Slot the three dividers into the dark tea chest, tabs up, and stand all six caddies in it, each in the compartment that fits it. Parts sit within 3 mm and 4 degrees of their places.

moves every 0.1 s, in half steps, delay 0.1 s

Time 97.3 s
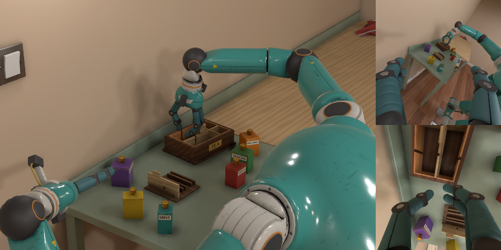C524 R495701674489598515583518446018t500482645i512517646m488517646e576641653 L445653513519528594592462493126t500575645i512426647m488426647e471695427

R472500431490562510500
R472500431490562510500
R471502434491562512500
R471502434491562512500
R472502436490562510500
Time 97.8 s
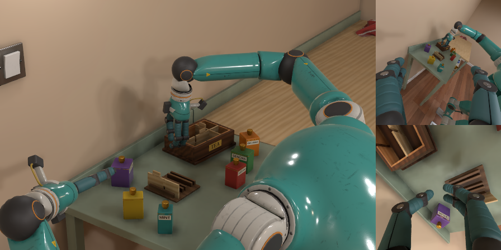C524 R487701655487598515536518409018t500482645i512517646m488517646e570642652 L445653513519528594592462493126t500575645i512426647m488426647e471695427

R472502436490562510500
R475504439490562510500
R477504442490562510500
R478504447490560510500e467500489
R481504454490556510500
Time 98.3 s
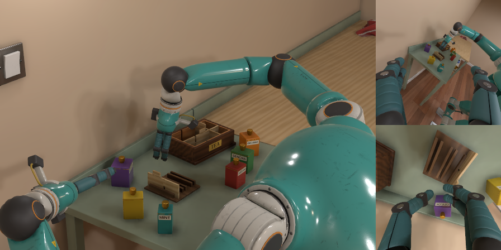C524 R480702638486598514477511403018t500482645i512517646m488517646e562644650 L445653513519528594592462493126t500575645i512426647m488426647e471695427

R485504466490552510500
R491506482493540508500
R496504491495526504500
R499502496497512502500
hold
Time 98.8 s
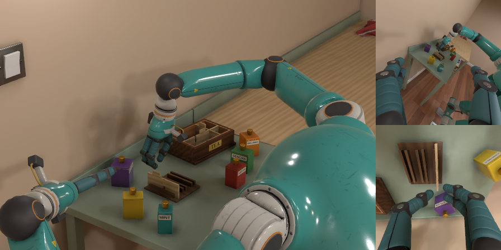C524 R477703630484598514439502421018t500482645i512517646m488517646e557645648 L445653513519528594592462493126t500575645i512426647m488426647e471695427

R501500502500500500500
hold
hold
hold
R503514500
R504530502
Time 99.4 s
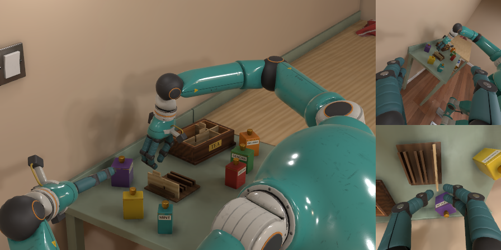C524 R477703630484598514438501422018t500482645i512517646m488517646e557645648 L445653513519528594592462493126t500575645i512426647m488426647e471695427

R505542504502500499500
R502544503
R501536502
R500526500
hold
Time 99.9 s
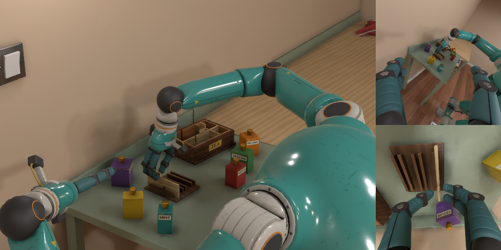C524 R478713631485598514438502421018t500482645i512517646m488517646e557650649 L445653513519528594592462493126t500575645i512426647m488426647e471695427

R500504500
hold
Rt500504500i500496500m500496500
hold
Rt500504500m500496500
Rt500504500i500496500m500496500
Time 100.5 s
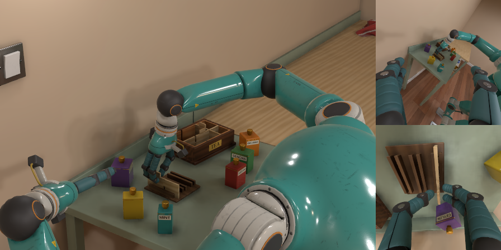C524 R478714630484598514438502421013t500484645i512515646m488515646e557650649 L445653513519528594592462493126t500575645i512426647m488426647e471695427

Rt500504500i500496500m500496500
Rt500504500i500496500m500496500
Rt500504500i500496500m500496500
Rt500504500i500496500m500496500
Rt500499500i500498500m500500501
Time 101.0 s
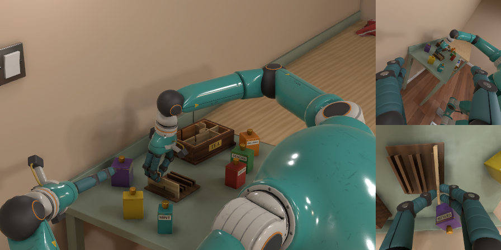C524 R478714630484598514438502421003t500490646i512510647m488510647e557650649 L445653513519528594592462493126t500575645i512426647m488426647e471695427

Rt500511494i500492496m500491496
Rt500523487i500483491m500482491
Rt500531480i500476487m500476486
Rt500529481
Rm500476486
Rm500476487
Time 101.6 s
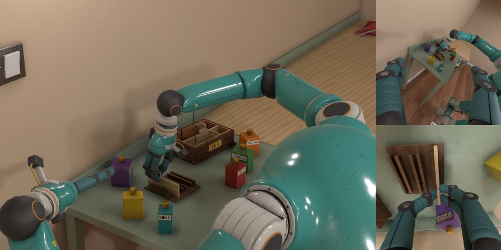C524 R478714630484598514438502421000t500492644i512508646m488508646e557650649 L445653513519528594592462493126t500575645i512426647m488426647e471695427

hold
hold
R500482500
R501464502
R504454512
R509456526498500501500
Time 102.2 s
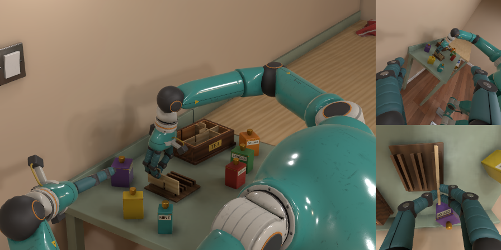C524 R478710631484598514438502421000t500493644i512508646m488508646e558649649 L445653513519528594592462493126t500575645i512426647m488426647e471695427

R518464551498502501500
R524476577498504501500e544480512
R528484589497502502500
R530484595497502502500
R531488596
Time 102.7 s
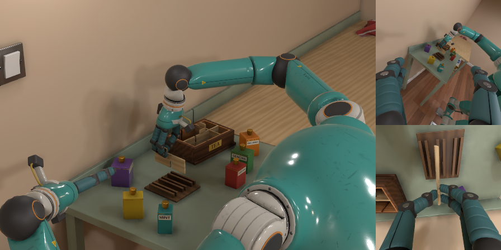C524 R483702647483598513437499423000t500493644i512508646m488508646e567644652 L445653513519528594592462493126t500575645i512426647m488426647e471694427

R533490598498502501500
R531490596498504501500
R531492596500504503500
R530494597
R531496596498502501500
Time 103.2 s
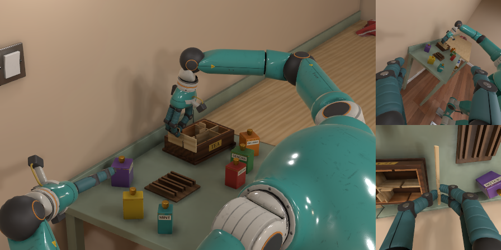C524 R491699673482598511435497424000t500493644i512508646m488508646e576643653 L445653513519528594592462493126t500575645i512426647m488426647e471695427

R528498589498504501500
R525500578
R517502557501502502500
R511504534t500527483i500476487
R505502516
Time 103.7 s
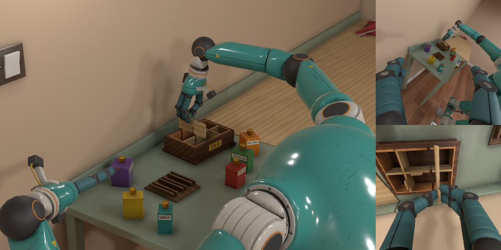C524 R498699696481598509433495426000t500493644i512508646m488508646e575645653 L445653513519528594592462493126t500575645i512426647m488426647e471695427

hold
hold
R500500500
hold
R500500500498500501500
hold
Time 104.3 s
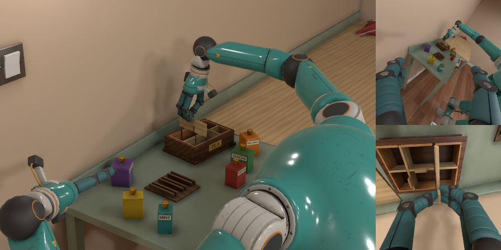C524 R499699698481598510433495426000t500493644i512508646m488508646e575645653 L445653513519528594592462493126t500575645i512426647m488426647e471695427

hold
R503508500497500500500
R507516502496498501500
R504514502
R501510502
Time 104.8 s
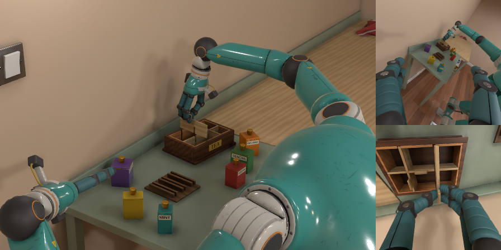C524 R500701698480598507434492426000t500493644i512508646m488508646e575646653 L445653513519528594592462493126t500575645i512426647m488426647e471695427

R500508500
R500510500
R500510500i500476486m500475486
R500510500
R500508500
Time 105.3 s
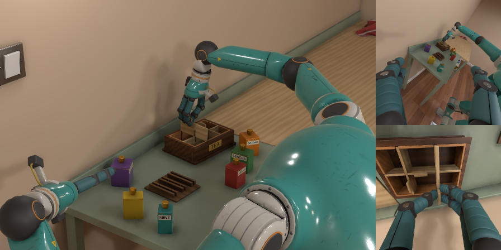C524 R500704698480598507434492425000t500493644i512508646m488508646e575647653 L445653513519528594592462493126t500575645i512426647m488426647e471695427

R500506500
hold
hold
hold
R500506500
R500510500
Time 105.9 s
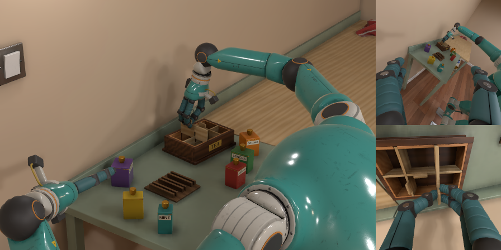C524 R500705698480598507434492425000t500493644i512508646m488508646e575648653 L445653513519528594592462493126t500575645i512426647m488426647e471695427

R500512500
R500510500
R500510500
R499508498
R500506500
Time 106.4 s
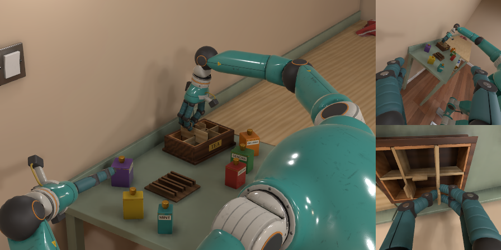C524 R500708698480598507434492425000t500493644i512508646m488508646e575649654 L445653513519528594592462493126t500575645i512426647m488426647e471695427

R500504500
hold
R502502499
hold
hold
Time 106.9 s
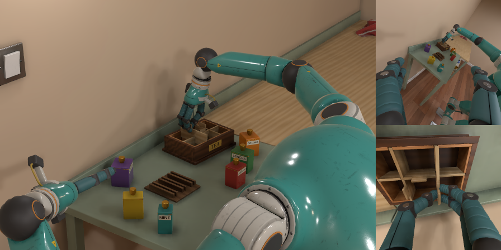C524 R500709698480598507434492425000t500493644i512508646m488508646e575649654 L445653513519528594592462493126t500575645i512426647m488426647e471695427

R500508500
R500516500
R500520500
R500518500
R500512500t500526484m500475485
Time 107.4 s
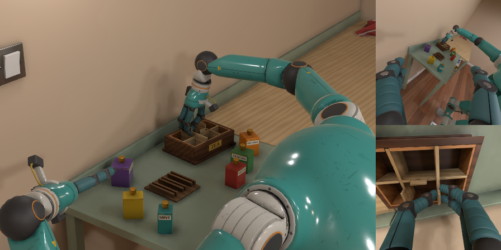C524 R500712698480598507434492425000t500493644i512508646m488508646e575650654 L445653513519528594592462493126t500575645i512426647m488426647e471695427

R500508500e496494501
Re500494500
hold
hold
hold
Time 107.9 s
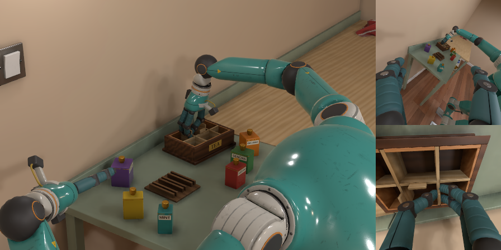C524 R500714698480598507434492425000t500493644i512508646m488508646e575650654 L445654513519528594592462493126t500575645i512426647m488426647e471695427

Rt500520489i500481490m500481490
Rt500507497i500493497m500493497
Rt500499500i500501500m500501500
Rt500498500i500502500m500502500
Rt500497500i500503500m500503500
hold
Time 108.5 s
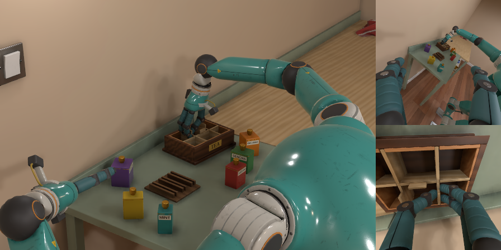C524 R500714698480598507434492425003t500490645i512510646m488510646e575650654 L445653513519528594592462493126t500575645i512426647m488426647e471695427

Ri500502500m500502500
Rt500498500m500502500
Rt500498500i500502500m500502500
Rt500497500m500502500
hold
Rt500498501
hold
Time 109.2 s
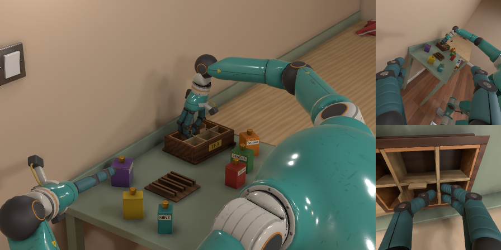C524 R500714698480598507434492425012t500485645i512513646m488514646e575650654 L445653513519528594592462493126t500575645i512426647m488426647e471695427

R500498500t500494501i500506501m500505501
R500482500t500494500i500507500m500507500
R500462500m500506500
R506448498503502500500
R519444496506506501500
R551456492510514503500
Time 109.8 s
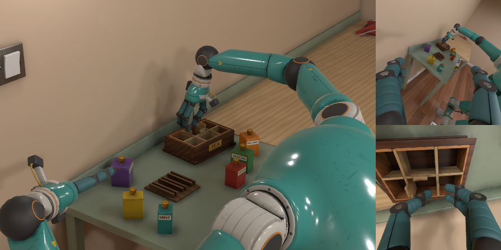C524 R501705698480598509433493426024t500479645i512520646m488520646e576647654 L445653513519528594592462493126t500575645i512426647m488426647e471695427

R582472487512518503500
R600484483514520505500
R603488481515520507500
R605490480514518505500
R603492481512518506500
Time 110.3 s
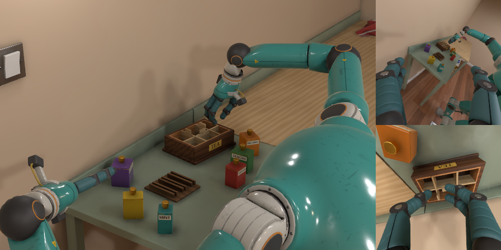C524 R525698695478594526421499439025t500479645i512520646m488520646e604637652 L445653513519528594592462493126t500575645i512426647m488426647e471695427

R597498483513518508500
R585500484512516506500
R560504488509512506500
R535506494508510504500
R514504499
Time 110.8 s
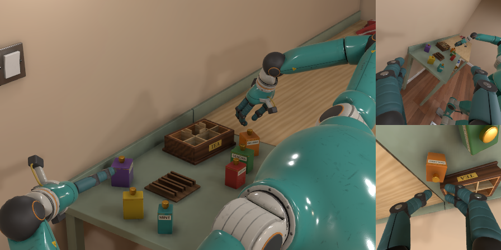C524 R547698691477589540413500451025t500479645i512520646m488520646e626624640 L445653513519528594592462493126t500575645i512426647m488426647e471695427

hold
hold
hold
hold
R500502500495500496500
R500504500488500494500
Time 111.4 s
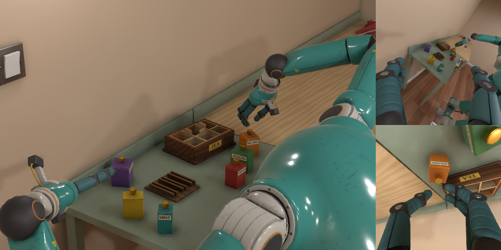C524 R548698691478589541412501452025t500479645i512520646m488520646e627623638 L445653513519528594592462493126t500575645i512426647m488426647e471695427

R500508503484500492500
R498512504480500490500
R498512504480500490500
R498514501483498490500
R498516501484498492500
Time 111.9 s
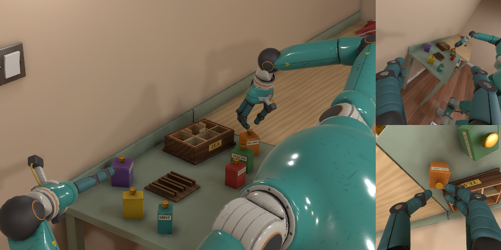C524 R548701691486596526412500452025t500479645i512520646m488520646e622627643 L445653513519528594592462493126t500575645i512426647m488426647e471695427

R500520503487500492500
R500522503494500495500
R500524500
R502514499
hold
